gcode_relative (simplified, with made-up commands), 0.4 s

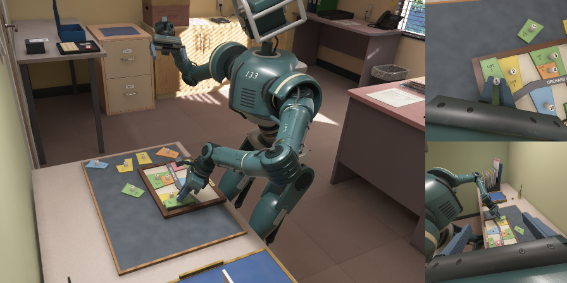R 296 -256 434, 21 91 -35, 97 -17 15, 110. L 404 118 63, 44 -25 -86, -46 -89 3, 14. Base. Camera 787 1065 838, -41 -78 -48, -89 45 4

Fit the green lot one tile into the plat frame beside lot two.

T2 G91 G1 X-1.2 Y1.4 Z-5.5 A-0.1 B-0.7 C0.0 S7.0
